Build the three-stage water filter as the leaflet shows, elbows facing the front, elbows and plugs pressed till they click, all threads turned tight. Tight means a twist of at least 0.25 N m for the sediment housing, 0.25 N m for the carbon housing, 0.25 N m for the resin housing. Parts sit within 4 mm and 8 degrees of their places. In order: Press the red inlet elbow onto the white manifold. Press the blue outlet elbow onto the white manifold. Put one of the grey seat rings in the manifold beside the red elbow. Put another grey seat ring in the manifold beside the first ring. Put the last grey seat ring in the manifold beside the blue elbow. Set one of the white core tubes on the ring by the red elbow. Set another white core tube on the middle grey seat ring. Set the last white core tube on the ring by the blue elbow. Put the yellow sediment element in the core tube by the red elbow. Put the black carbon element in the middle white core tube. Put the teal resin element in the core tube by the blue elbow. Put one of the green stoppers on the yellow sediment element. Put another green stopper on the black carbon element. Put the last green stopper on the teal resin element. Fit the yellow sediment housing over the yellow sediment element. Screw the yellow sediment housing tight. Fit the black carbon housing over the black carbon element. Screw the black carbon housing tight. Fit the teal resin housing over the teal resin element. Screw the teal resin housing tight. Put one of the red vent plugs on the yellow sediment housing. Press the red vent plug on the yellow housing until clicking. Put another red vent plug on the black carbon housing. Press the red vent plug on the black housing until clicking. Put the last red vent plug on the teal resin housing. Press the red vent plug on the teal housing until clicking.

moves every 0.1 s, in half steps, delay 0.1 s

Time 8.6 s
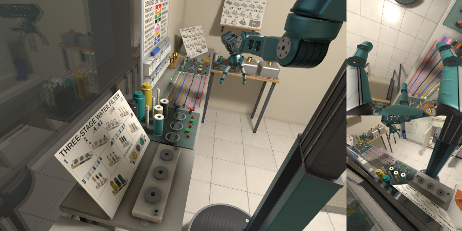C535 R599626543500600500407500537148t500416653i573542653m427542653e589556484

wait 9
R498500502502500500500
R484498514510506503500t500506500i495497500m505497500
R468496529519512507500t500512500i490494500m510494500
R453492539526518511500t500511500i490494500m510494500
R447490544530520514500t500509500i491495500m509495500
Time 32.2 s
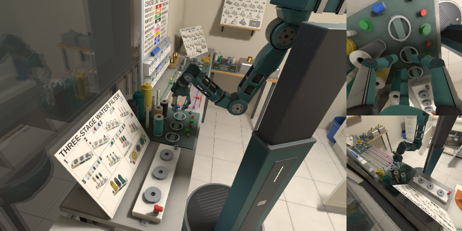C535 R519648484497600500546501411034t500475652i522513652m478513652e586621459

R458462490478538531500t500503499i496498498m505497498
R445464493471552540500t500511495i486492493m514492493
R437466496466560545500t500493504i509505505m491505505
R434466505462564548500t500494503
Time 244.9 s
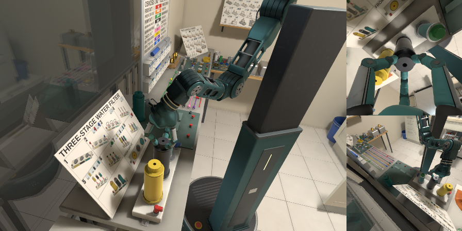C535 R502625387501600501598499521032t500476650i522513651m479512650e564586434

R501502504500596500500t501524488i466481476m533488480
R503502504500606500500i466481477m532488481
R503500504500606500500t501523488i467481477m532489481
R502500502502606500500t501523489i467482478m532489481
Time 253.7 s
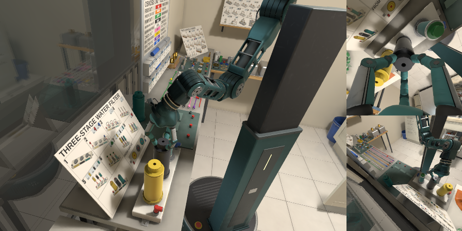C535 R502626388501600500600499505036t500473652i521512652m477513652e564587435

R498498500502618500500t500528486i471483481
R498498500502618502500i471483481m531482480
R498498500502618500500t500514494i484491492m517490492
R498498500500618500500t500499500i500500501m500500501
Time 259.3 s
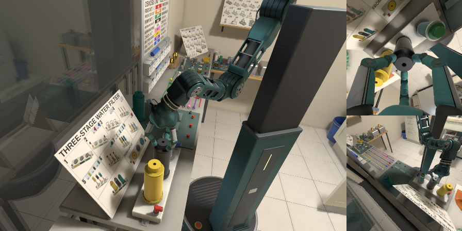C535 R502626388501600500597499526041t500472653i525514652m475514653e564587435

R500500502500516500500t500511495i487492494m513492494
R502502502502572498500t500517493i480488490m522487489
R502500500502606500500t500515494i483490492m519489491
R502500500502618500500t500518492i479488489m523487488
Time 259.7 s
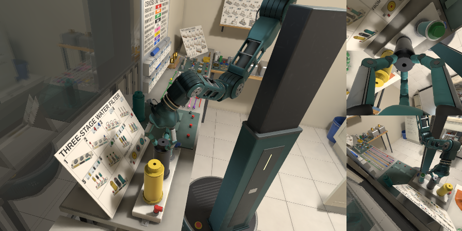C535 R502626388501600500599499515035t500474652i521512651m477513652e564587435

R502500502500618500500t500520491i476486487m525485486
R502500502500618500500t500522490i474485485m527484484
R502500500502618500500t500511496i486492494m515492494
R500498500502618500500t500499500i500500501m500500501
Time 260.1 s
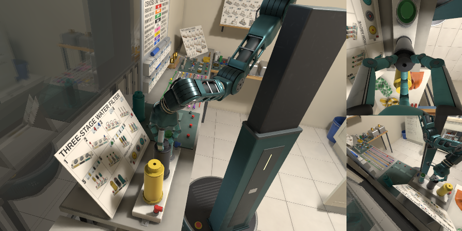C535 R502626388500600499571499430034t500475651i521512651m477513652e560578425

R500498502502592500500i501501500m499501500
R500498502502548500500t500498500i501501500m499501500
Rt500498500i501501499m499501499
R500500500500502500500t500497500i502501500m498501500
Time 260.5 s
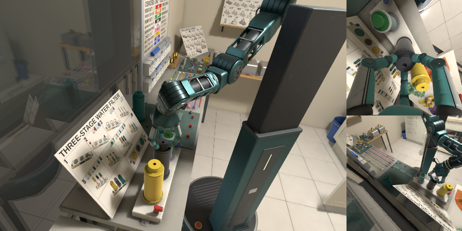C535 R502626388500600500526500403039t500473652i524514652m475514652e552564419

Rt500497500i503502500m497502500
Ri502501500m498501500
R500500500500498500500t500498500i502501500m498501500
R500500500500494500500t500498500i502501500
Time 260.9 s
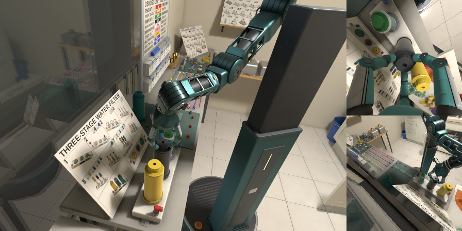C535 R502626388500600500526500403045t500469652i526515652m473516652e552563418

R500500500498468500500i502501501
R500500498498426500500i502501501
R502502500500396500500
R502500502500384500500
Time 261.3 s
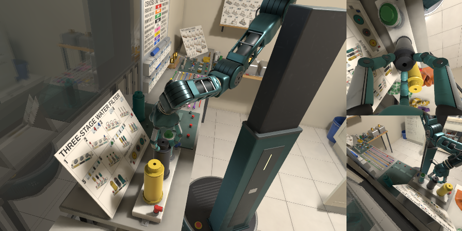C535 R502626387501600500556499417048t500468652i528516652m472516652e555570421

R503500504500382500500
R501500504500382502500
R500500502500382502500t500504500i496497500m504498500
R500500500498382500500
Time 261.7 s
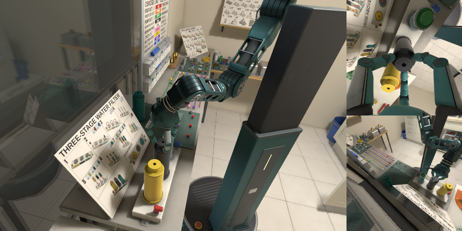C535 R502626388500600500599500486048t500468652i528516652m472516652e563583430

R498500500498410500500i496497500m504498500
Rt500499500i499499500m501499500
R500500502500518500500t500507498i491495496m509495496
R502502502502572500500t500516494i479488490m521488490
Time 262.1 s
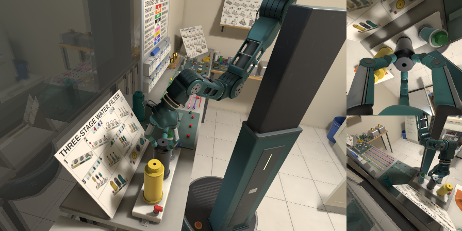C535 R502626388500600500594500534040t500471652i524514652m475514653e565588437

R500500500502606500500t500526488i469482480m532482480
R500500500500618500500t500527486i469482479m533481478
R500498500500618500500
R500498500500618500500m532482479
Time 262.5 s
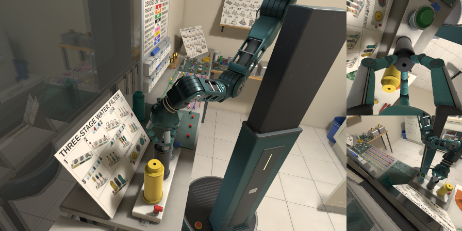C535 R502627388501600500593499464033t500474651i521512651m478513651e563583430

R500498500502618500500t500513495i483490492m517490492
R500498500502618500500t500499500i499500500m500500501
R500498502502590502500t500499500i501500500m499500500
Rt500499500i501501500m499501500
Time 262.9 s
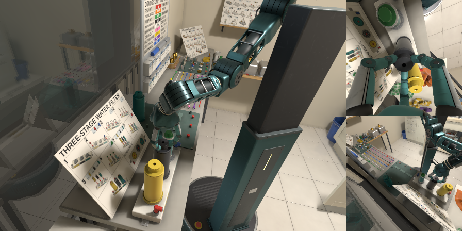C535 R502627387501600500546499411035t500473651i522512651m478513652e555569420

R500500502500484500500t500499500i501501499m499501499
R500500500498430498500t500498500i501501500m498501500
R502500500498394500500t500498500m498501500
R502500502500382500500t500499500i501501500m499501500
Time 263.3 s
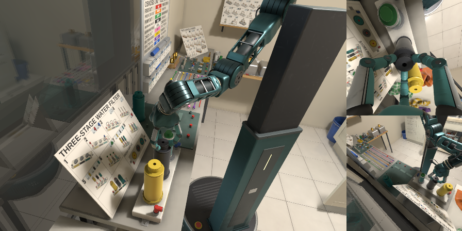C535 R502626387501600500547499412040t500471651i524514651m475514652e555569421

R502500502500382502500
R500500502500382500500i502501500m499501500
R500502502500382500500t500503501i498499501m503498501
R498500502500384500500
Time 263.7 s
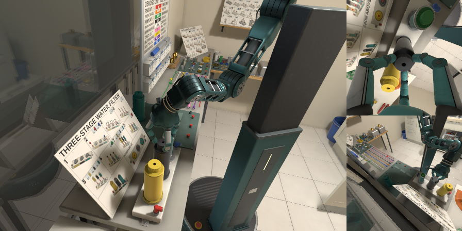C535 R502626387501600500599499486043t500470651i526515652m474515652e563583430

R498500502498410502500t500503501
Rt500502499i497498499m503498498
R502502502500516500500t500512495i485491493m516491492
R502502502502572498500t500521489i474485484m528484483
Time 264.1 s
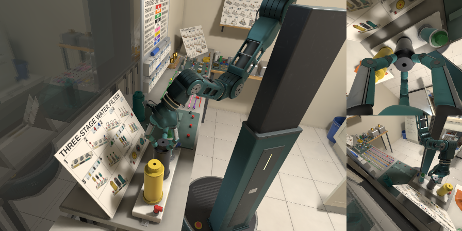C535 R502626388500600500594500534038t500472652i523513652m476514652e565588437

R502500500500606498500t500521490i475486485
R500500502500618500500t500524488i472484482m530483481
R502498502502620502500t500525487i470483480m531482479
R502498502502618500500
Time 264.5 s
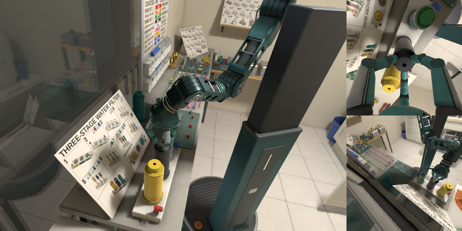C535 R502627388501600499593499464034t500474651i521512651m478513651e563583430

R500498500502618500500t500513495i484491492m517490492
R500498500502618500500t500499500i500500501m500500501
R502498502502590502500i501500500m499500500
Rt500499500i501501500m499501500
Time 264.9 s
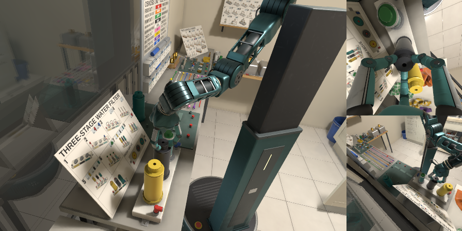C535 R502627388500600500538500407036t500473651i523513652m477513652e555569420

R500500500500484500500t500499499i501501499m499501499
R500500500498430498500t500498500i502501500m499501500
R502500500498394498500t500497500i502501500m498501500
R503500504500382500500t500498500
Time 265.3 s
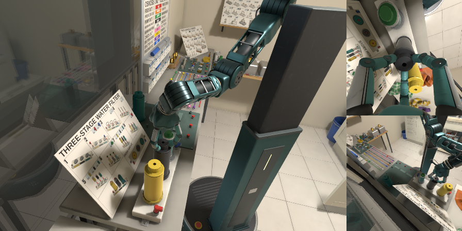C535 R502627387501600499556499417041t500471651i524514651m475514652e555569421

R500500502500382502500t500499500i502501500m498501500
R500500502500384502500t500499500i502501500m498501500
R500500502500382500500t500502501i498499501m503498500
R498500502500382500500
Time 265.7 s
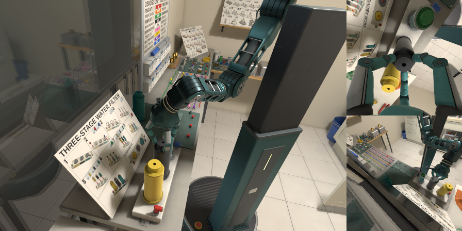C535 R502627388501600500599499485045t500469651i526515651m473515652e563583430

R498500502498410502500
Rt500504500i497498500m503499500
R500500502500516500500t500505499i493496498m506496498
R500502500500572498500t500515494i480489490m520488490
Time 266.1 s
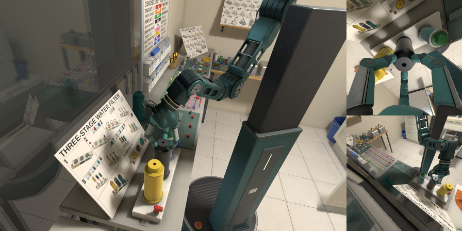C535 R502626388500600500594500534038t500472652i523513652m476514652e565588437

R502502500500606498500t500523488i472484482m530483481
R500500500502616500500t500518492i479488488m523486487
R500498500502618500500t500520491i476486486m526485485
R500498500502620500500t500523489i473484483m529483482
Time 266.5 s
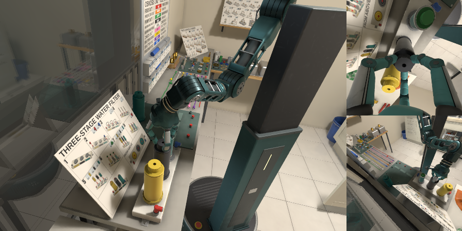C535 R502627388501600500593499465034t500474651i521512651m478513651e563583430

R500498500502618502500t500512496i485492493m516491493
R500498498502618500500t500499500i500500501m501500500
R500498500502590500500i501500500m499500500
Rt500499500i501501500m499501500
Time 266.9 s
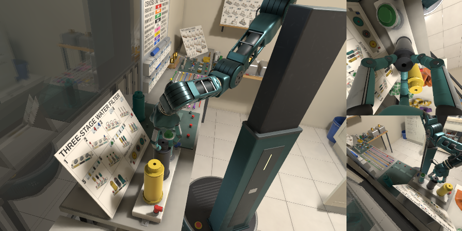C535 R502627388501600500537500407037t500472652i522513652m477513652e555569421

R500500500500484500500t500499500i501501499m499501500
R500500500498430500500t500497500i502501500m498501500
R502500502498394500500i501501499
R503500504500382500500t500499499
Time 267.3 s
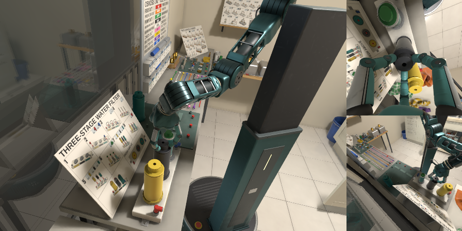C535 R502627387501600500556499417041t500470652i524514652m475514652e555569421

R500500502500382502500t500499500i503501500m498501500
R498500502500382502500
R498502502500382500500t500502501i498499501m503498500
R500502502500384500500i498499501
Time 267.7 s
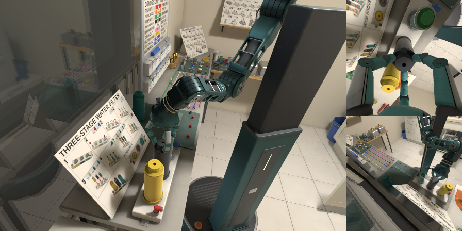C535 R502627388500600500599500486045t500469652i526515651m473516652e563583430

R500500502498410500500t500503501i497498501
Rt500504500i497498500m503498500
R500500500500518500500t500510496i488493495m512493495
R502502500502572500500t500519491i477486487m524486487
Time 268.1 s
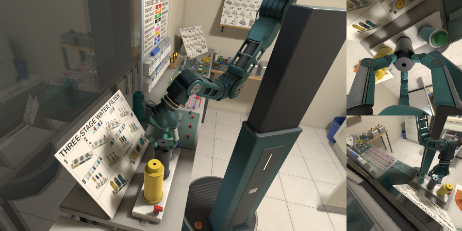C535 R502627388500600500594500534038t500472653i523513652m476514652e565588437

R502500500502606500500
R500500500500618500500t500519491i478487487m524486486
R500498500500620500500t500522490i475485484m528484483
R500498500502618502500t500524488i471484481m531482480
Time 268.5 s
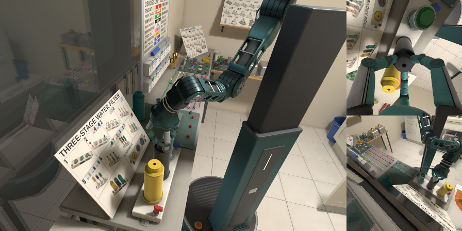C535 R502627388501600499593499464034t500474651i521512651m478513651e563583430

R500498498502618500500t500525487i470483480m532481478
R500498498502618500500
R498496500502594500500
R498496502502550500500
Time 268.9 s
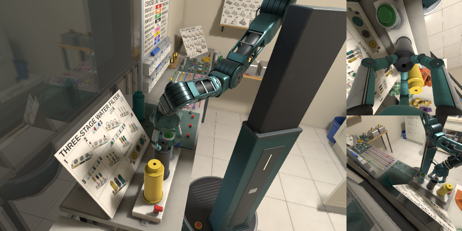C535 R502627388500600500538500407033t500474651i520512651m478513651e555569421

hold
hold
hold
R498496502500498500500t500513495i484491492m518490492
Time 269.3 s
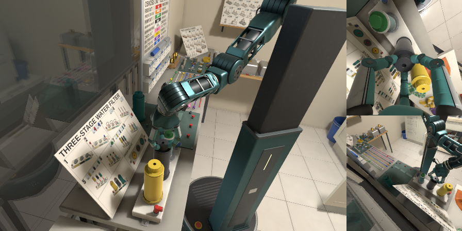C535 R502627388500600500526500403033t500474651i520512651m478513651e552564418

R498496500500496500500t500499500i499500500m501500500
R498496500500492500500i501500500m499500500
R500498502500482500500t500499500i501500500m499501500
R500500500500448500500t500499499i501500499m499501499
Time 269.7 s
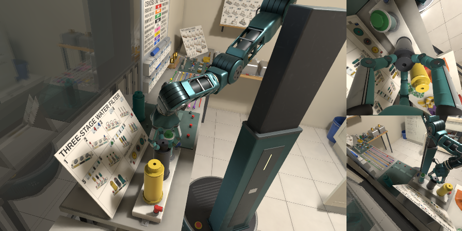C535 R502627388501600500529500404038t500472651i523513652m476514652e552564419

R500502500498410500500t500498499i501501499m498501499
R502502500498388500500t500498500
R503500504500384500500t500499500
R501500504500384502500
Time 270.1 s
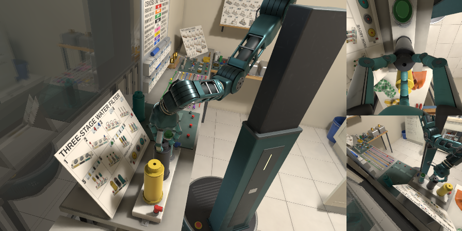C535 R502627387501600500579499439042t500470651i525514651m474515651e559576424

R500500502500384502500t500499502i500500502m499500502
R500500502500384500500t500505502i499499502m504497502
R498500500500392500500t500508501i498499501m507496501
R498500502498430500500t500505500i496498500m504498500
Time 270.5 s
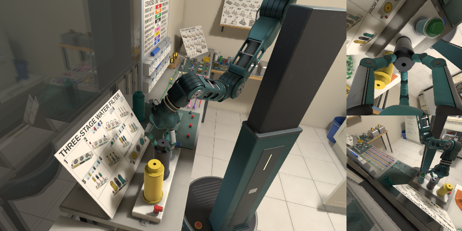C535 R502627388501600500599499516040t500472653i524514653m475514653e564586434

R500500502498474500500t500502499i498499499
R502502502500502500500t500512495i485492494m515491493
R502502502502516500500t500523489i474485485m528484484
R502500502502552500500t500523489i474485485m529483483
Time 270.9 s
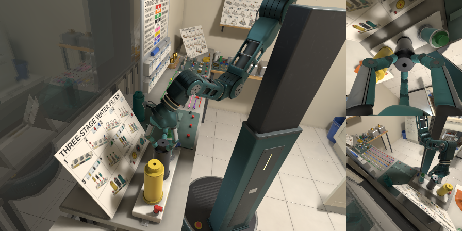C535 R502627388500600500594500534035t500474653i522513652m477513652e565588437

R502500502500590498500m527484483
R504500499500612500500t500524488i473484483m531482481
R504500499502618500500t500527486i470483480m533480478
R502500498502618500500t500528485i468482478m535480476
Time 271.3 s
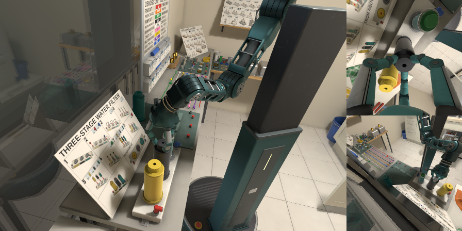C535 R502627388501600499597499474033t500475652i521512652m477513652e563584432

R502498498502618500500
R502498498502618502500
R500498498502612500500
R500498500502574500500
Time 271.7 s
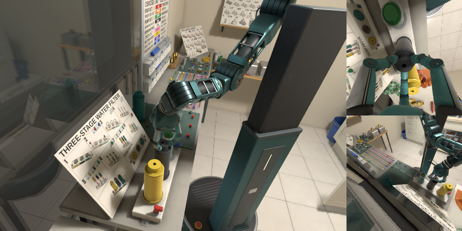C535 R502627388500600499547499412033t500476652i520512651m477513652e556572422

R498498500502532500500
hold
R496498499t500526486i469483479m535479476
hold
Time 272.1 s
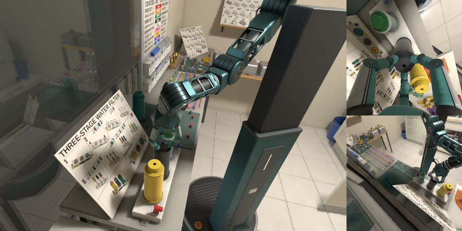C535 R503627388500600500529500404033t500477651i520512651m476514652e552565419

Ri469484479m535479476
Rt500520491i475487486m528483484
R498498500500502500500t500507497i491495496m510494496
R502500500500498500500t500499500i501500500m500500501
R502500500500496500500t500499500m499500500
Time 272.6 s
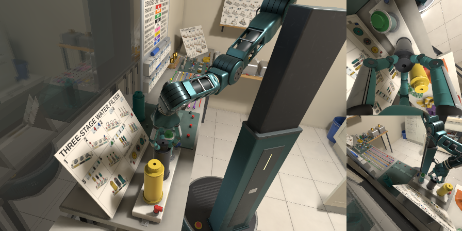C535 R503627388500600500530500405034t500476651i520512652m475514652e552565419

R502500500500494500500t500498500i502501500m499500500
R500498502500488500500t500498500i502501500m499501500
R500496502500478500500t500494500i506503500m496502500
R502490500500470500500t500492500i507504500m494503499
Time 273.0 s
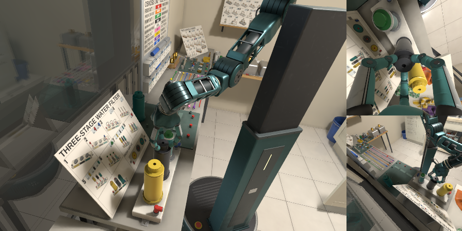C535 R503627388500600500537500407039t500473652i523513652m473515653e554568420

R502482500500470500500t500497500i503502500m498501499
R496472501498484502500t500494501i506503501m495503500
R486464500495502505500m498501500
R464466499483524510500
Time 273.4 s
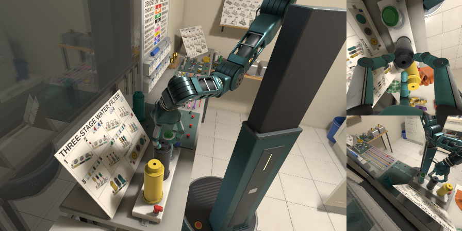C535 R502622388499600499551499414053t500466652i529517652m469518652e556572422

R443470500472540518500t500498500i502501500
R420470507463556525500
R409466514459566528500
R403462525457574528500
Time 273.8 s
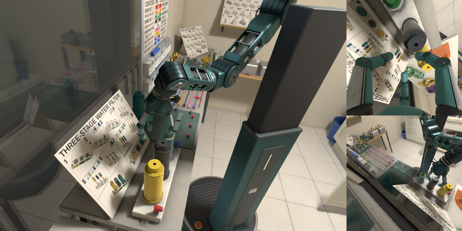C535 R489616388482597481523486404057t500463653i532518653m468518652e552571425

R402462536457576528500
R404460547459576526500
R407458557459576524500
R412456568459578524500
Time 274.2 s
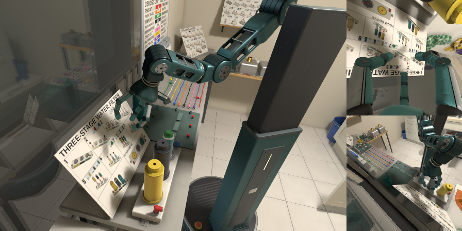C535 R468608395452583472478458412057t500463653i532518653m468518652e545569431

R420458580461580522500
R427458589462580519500
R434458596462580517500
R443460603462582515500
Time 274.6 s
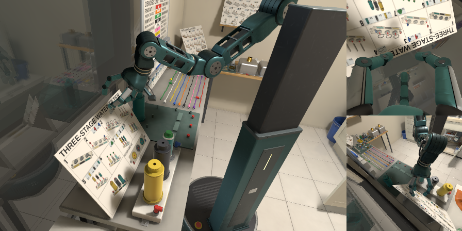C535 R453600410431570482449435444058t500463653i532518653m468518652e540569439

R452464607461582513500
R465468610461582511500
R473472613461582511500
R485476613461582507500
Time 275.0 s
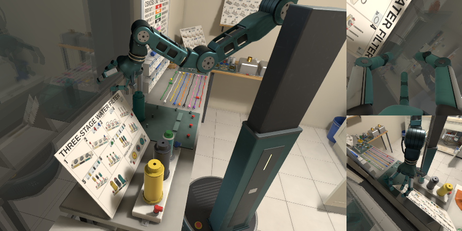C535 R442591435421561512440421505058t500463653i532518653m468518652e535567448

R495480614460582505500
R505484608458582504500
R512488603458580504500
R519490596458580502500
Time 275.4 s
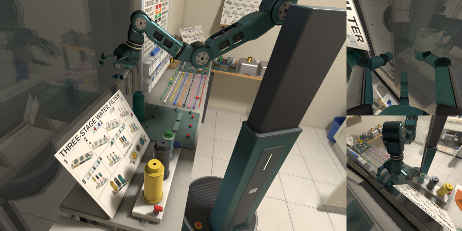C535 R441588456431564534457426552058t500463653i532518653m468518652e532566457

R527492591457580498500
R533494582455580496500
R538494573455578494500
R541496563453578492500
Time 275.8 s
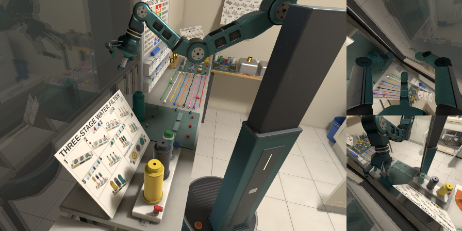C535 R448587476458579545502451587058t500463653i532518653m468518652e530565467

R542496555453578492500
R545506546450576491500
R545520536450574489500
R542552529450570487500
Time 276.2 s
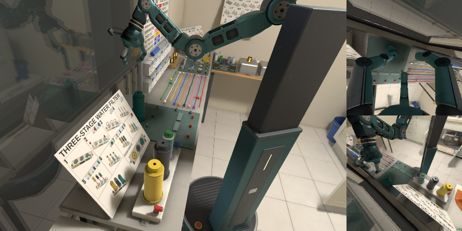C535 R457587487485594530548481585058t500463653i532518653m468518652e530565478

R537582519452564486500
R528610512462546491500
R515620506477528495500
R508616501490514497500
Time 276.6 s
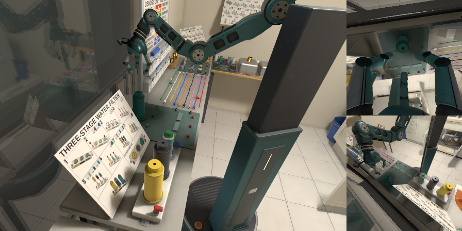C535 R464605490499600503577498564058t500463653i532518653m468518652e536572486

R502598498496506499500
R502576498
R500554500
R500530502
